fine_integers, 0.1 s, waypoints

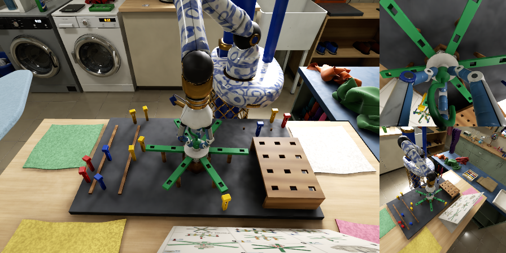R 510 -207 119, 0 0 -100, -34 94 0, 23, tips 0 -19 146, 17 9 147, -17 10 146. Base. Camera 965 -214 614, -73 -2 -69, -2 100 -1
51034,-20709,11926,-5462,30936,36,2319,0,-1934,14591,1738,947,14665,-1670,1037,14625,0,0,0

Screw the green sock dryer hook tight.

51055,-20741,11871,2185,31334,34,936,0,-988,14175,305,195,13969,-470,37,14025,-1,54,-1
